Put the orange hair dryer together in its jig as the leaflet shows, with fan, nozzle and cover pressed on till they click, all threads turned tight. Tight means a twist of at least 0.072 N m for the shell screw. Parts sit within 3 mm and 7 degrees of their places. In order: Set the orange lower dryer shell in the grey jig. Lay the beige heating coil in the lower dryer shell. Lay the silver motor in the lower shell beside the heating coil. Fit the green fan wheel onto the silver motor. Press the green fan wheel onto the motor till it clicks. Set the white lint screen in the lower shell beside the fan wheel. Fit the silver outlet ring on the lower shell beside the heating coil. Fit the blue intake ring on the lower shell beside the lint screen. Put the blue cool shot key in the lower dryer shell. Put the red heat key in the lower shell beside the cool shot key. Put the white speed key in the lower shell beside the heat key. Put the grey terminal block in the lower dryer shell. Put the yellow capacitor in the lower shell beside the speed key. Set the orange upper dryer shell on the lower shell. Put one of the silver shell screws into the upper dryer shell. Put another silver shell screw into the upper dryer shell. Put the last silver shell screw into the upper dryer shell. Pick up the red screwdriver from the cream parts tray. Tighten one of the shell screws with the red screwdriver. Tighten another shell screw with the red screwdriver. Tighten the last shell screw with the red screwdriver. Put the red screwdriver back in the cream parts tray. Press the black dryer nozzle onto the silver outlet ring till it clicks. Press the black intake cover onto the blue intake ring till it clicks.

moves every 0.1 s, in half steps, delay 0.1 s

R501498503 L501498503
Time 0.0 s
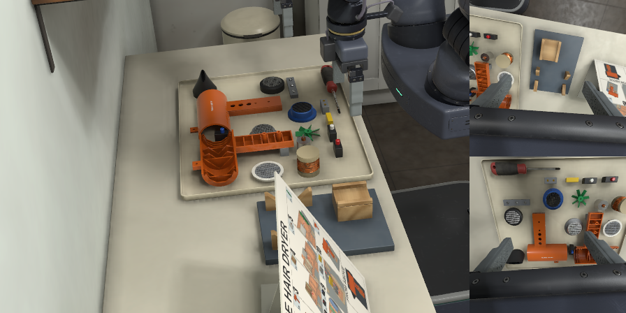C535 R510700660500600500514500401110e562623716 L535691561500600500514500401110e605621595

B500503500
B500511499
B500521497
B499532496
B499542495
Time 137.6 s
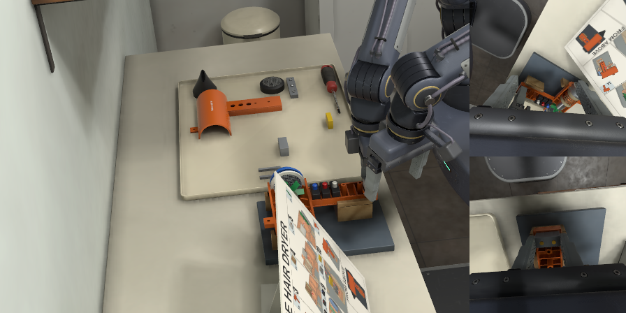C535 R546742560500600500507500400037e574625605 L549710517489598518415500447089e623613511

R502508502
R500508502
hold
R502498502
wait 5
R500498502500500500510
R500500502500500502509
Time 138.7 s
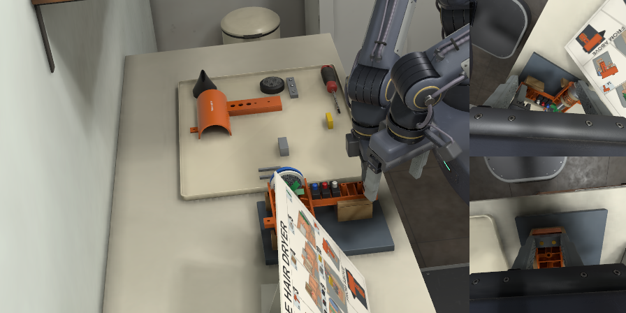C535 R546743560500600500507500400037e574626604 L549710517489598518415500447089e623613511

hold
hold
hold
hold
R501478504
R500460510
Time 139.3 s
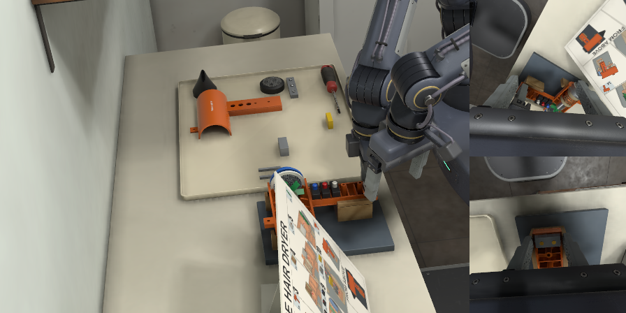C535 R546743560499600500507500400046e574626604 L549710517489598518415500447089e623613511

R499458525498500500500
R496470542
R492484561
R491498575
R490508588
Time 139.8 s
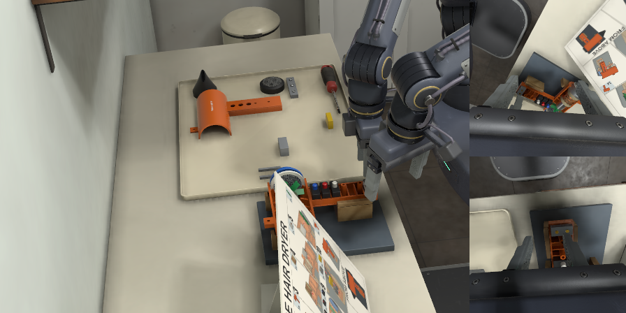C535 R545736568499600499507499400046e576621613 L549710517489598518415500447089e623613511

R486514601500500500503
R486518607
R488520607
R488520607502500500500
R488520607
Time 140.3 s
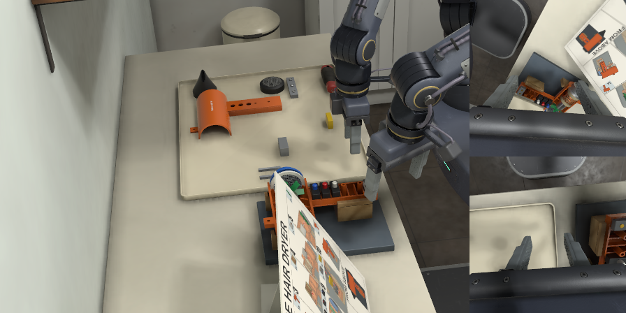C535 R541740594499600499507499400049e574618628 L549710517489598518415500447089e623613511

R485518605
R485520605
R487520605
R489518602
R488518601
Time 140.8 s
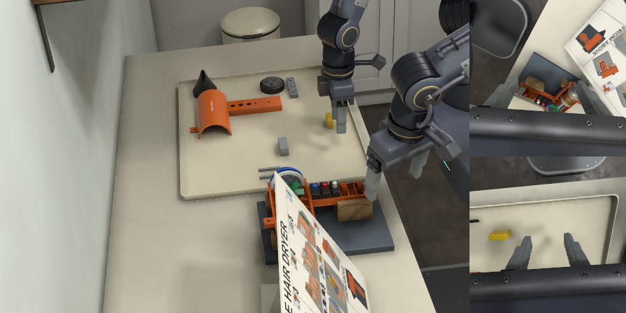C535 R537745622500600499507499400049e571619643 L549710517489598518415500447089e623613511

R488516588
R491512565
R495508546
R497504523
R500500508
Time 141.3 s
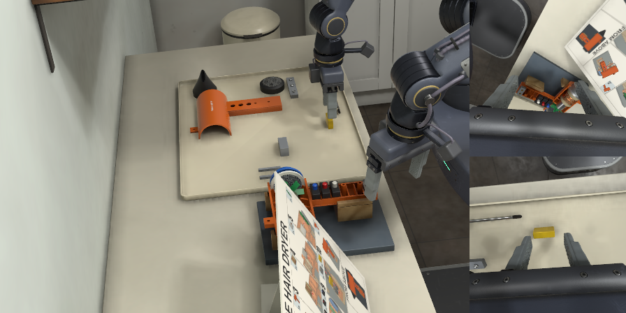C535 R534749642499600499507499400049e569621654 L549710517489598518415500447089e623613511

hold
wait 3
R502500500
R502500498
hold
hold
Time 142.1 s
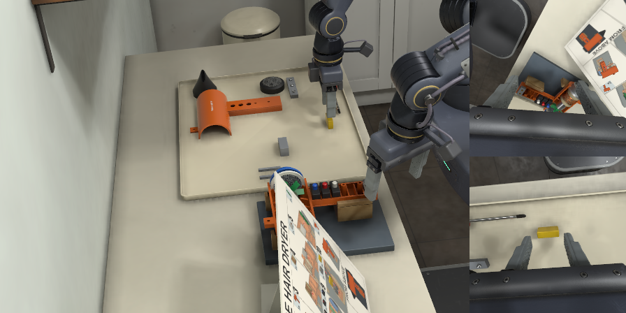C535 R534750643499600500507500400049e569621654 L549710517489598518415500447089e623613511

R500498500500500498500
hold
R502508502
R502522502500502500500
R502530502
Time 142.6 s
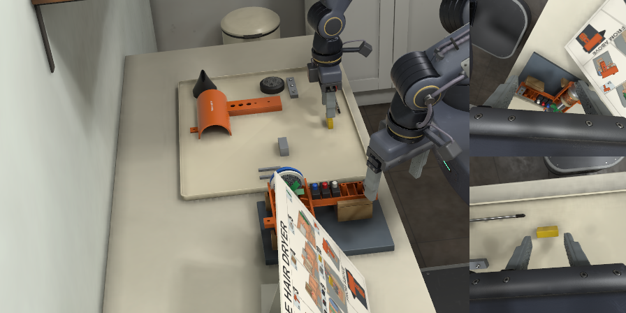C535 R534750643500600500507500400049e568622654 L549710517489598518415500447089e623613511

R502528500
R502520500
hold
hold
R502498502500500500484
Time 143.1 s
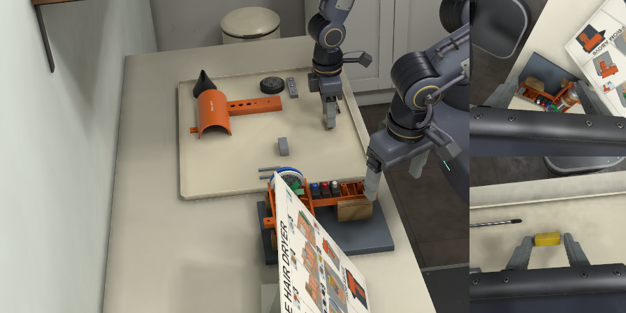C535 R534756643501600500506500400049e562625653 L549710517489598518415500447089e624613511

hold
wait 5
R502500500500500500495
hold
hold
R501482494
